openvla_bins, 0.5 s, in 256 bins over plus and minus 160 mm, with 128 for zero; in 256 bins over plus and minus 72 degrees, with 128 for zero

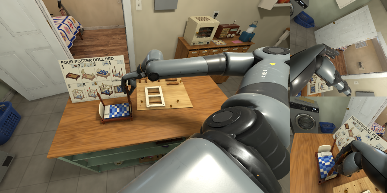R -89 -24 590, -16 81 56, -86 -39 33, 4, tips 16 37 123, 25 61 124, 6 56 124, -14 42 57. L -335 -102 127, 25 -82 52, 88 -4 -47, 96, tips 17 13 122, 29 -106 123, 6 -107 125, -18 -107 121. Base. Head -33 50. Camera 661, 0 -65 -76

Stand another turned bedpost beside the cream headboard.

32 167 109 130 98 92 0 128 128 128 128 128 128 128 128 128 128 128 128 128 128 128 128 128 128 255 128 128 128 128 128 128 128 128 128 128 128 128 128 128 128 128 128
